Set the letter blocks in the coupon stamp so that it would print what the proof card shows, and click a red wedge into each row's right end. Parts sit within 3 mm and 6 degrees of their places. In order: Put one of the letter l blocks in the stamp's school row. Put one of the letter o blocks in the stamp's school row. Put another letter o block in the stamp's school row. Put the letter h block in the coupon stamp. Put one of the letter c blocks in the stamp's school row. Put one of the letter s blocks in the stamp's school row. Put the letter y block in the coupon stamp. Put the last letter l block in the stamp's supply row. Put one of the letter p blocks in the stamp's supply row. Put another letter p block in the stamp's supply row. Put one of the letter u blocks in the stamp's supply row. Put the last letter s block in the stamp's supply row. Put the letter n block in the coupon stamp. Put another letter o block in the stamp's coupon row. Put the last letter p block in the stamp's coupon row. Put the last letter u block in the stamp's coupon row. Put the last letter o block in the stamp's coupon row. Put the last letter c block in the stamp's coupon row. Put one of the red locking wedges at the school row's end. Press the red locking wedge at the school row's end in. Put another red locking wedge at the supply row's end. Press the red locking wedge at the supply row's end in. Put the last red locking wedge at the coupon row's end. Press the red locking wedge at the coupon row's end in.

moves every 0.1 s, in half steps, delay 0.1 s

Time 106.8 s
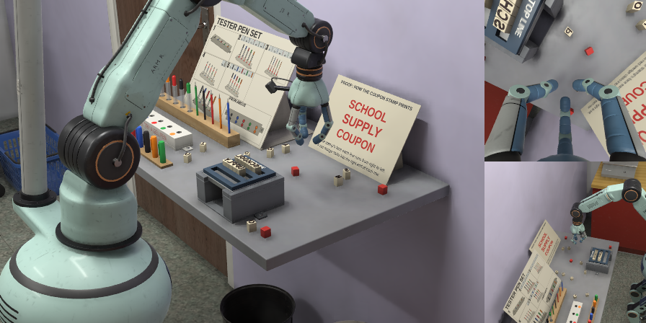C525 R537679666497600502569500573027t500478646i519511646m482511646e479577616

R602518551499450496500
R598532549499452496500
R576552539500458497500
R540574521502468496500
R514578506502478496500
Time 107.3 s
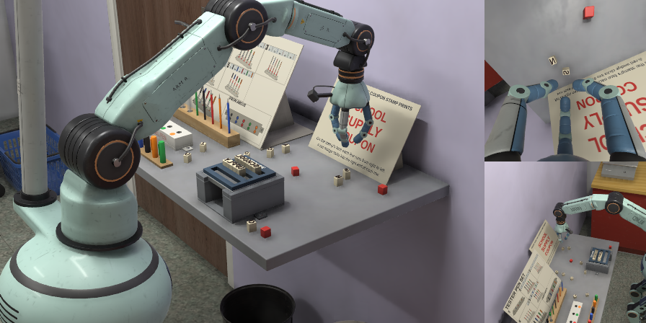C525 R559691676499600500534501594027t500478646i519511646m482511646e494602626

R501558501500488497500
R499538501
R499516501501498499500
R500504500
hold
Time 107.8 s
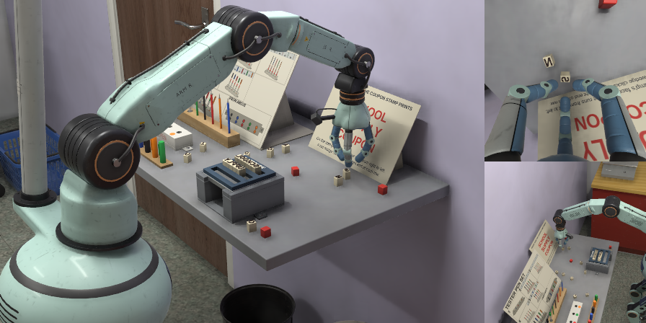C525 R559700677500600500528500596027t500478646i519511646m482511646e495605627

hold
R501516501500502500500
R504532502
R503536500
R500526500
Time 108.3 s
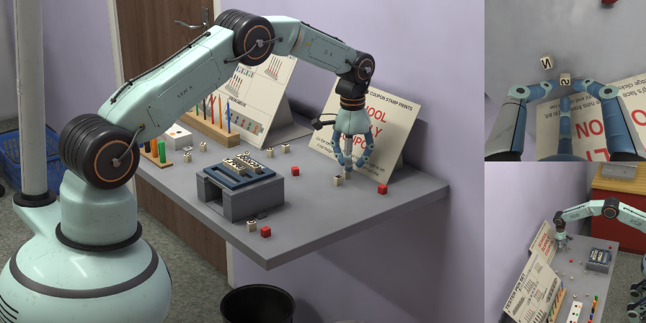C525 R559705677500600500528500596027t500478646i519511646m482511646e496608628

R500514500
R500506500
hold
hold
Rt500504500i497498500m504498500
hold
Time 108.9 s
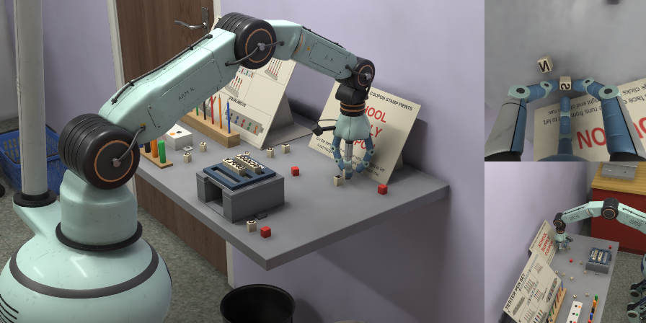C525 R559707677500600500528500596026t500479646i518511646m482510646e497609628

Rm504498500
Rt500504500i497498500m503498500
Rt500499500i500499500m501499500
Rt500504498i494496497m506496497
Rt500509495i488492493m511493493
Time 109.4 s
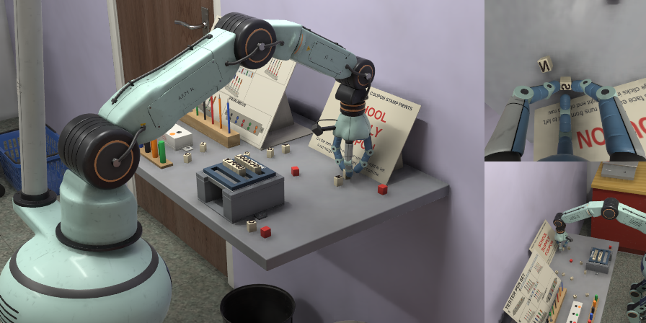C525 R559707677500600500528500596018t500482646i516510646m487507646e497609628

Rt500512494i485491491m514492491
R500496500i488491493m510495494
R496476498500504500500t500511495i490489493m505497497
R488452492500508500500t500509496i493489495m502499499
R459434475501520501500t500507498i495490497m500500501
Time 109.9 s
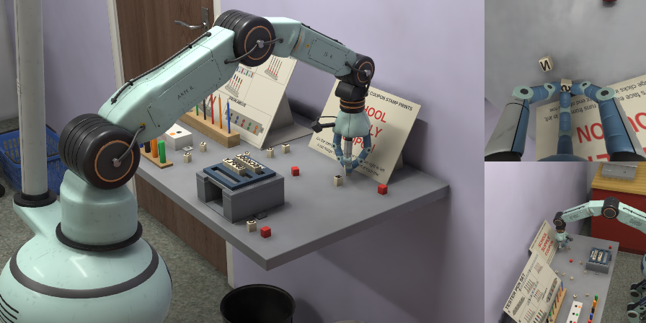C525 R558702676500600500531500595009t500484645i512510645m495502641e495605627

R430428458504536502500
R412434447504546502500t500508497i494489496m501500500
R405450443503552503500t500509496i492489494m504498498
R400456439504558502500t500511495i490488493m505497497
R397460436505562503500t500511494i489487492m505497496
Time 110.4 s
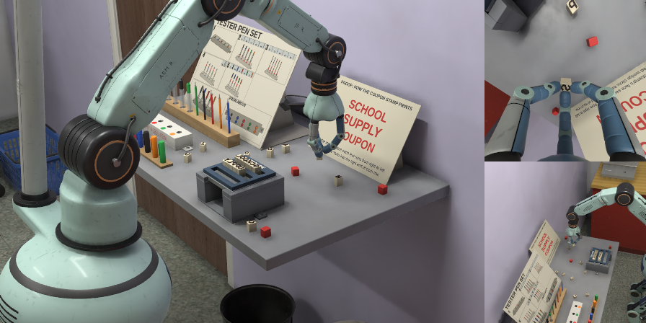C525 R535686663501600505568496573009t500484646i513510646m496502642e478576614

R399464438505562503500i490487492
R399466438504560502500m504498497
R397470436503558500500
R399476438503552500500
R404490444503544500500i491486493
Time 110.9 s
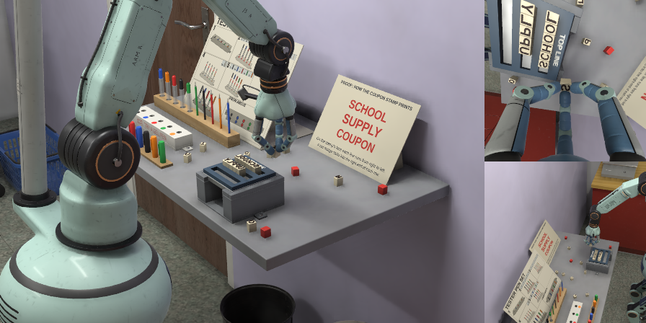C525 R507678646505599509596492526008t500484645i513509645m496502641e455558598

R420508456503532500500
R448524475501520501500
R478532493499508501500
R493524501499502501500
hold
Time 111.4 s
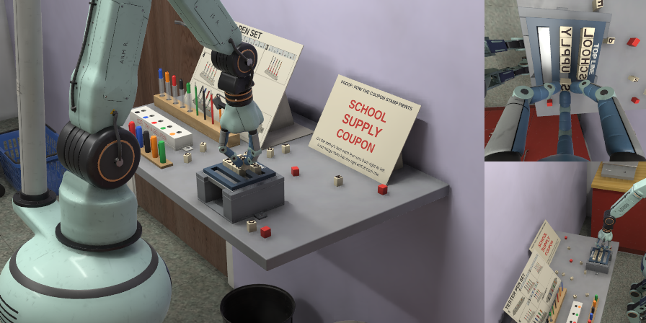C525 R495683640507599509599492510008t500484645i513509645m496502641e449555595

hold
Rt500512494i491485492m503498498
hold
hold
R500504500503500500500
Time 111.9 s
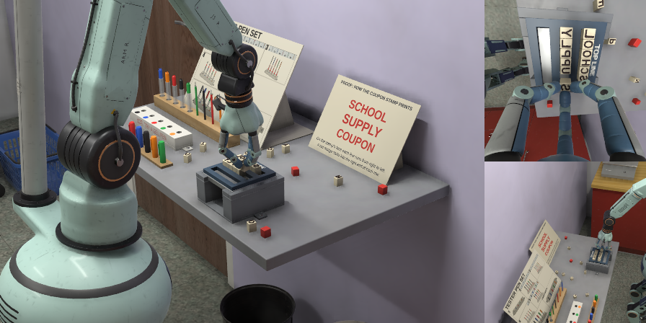C525 R495683640507599509599492510009t500484646i514508645m496502641e450555595

R500508500504498502500
R500510500507496502500
R500512500507496502500
R500512500507496502500t500511495m502499499
R499510501
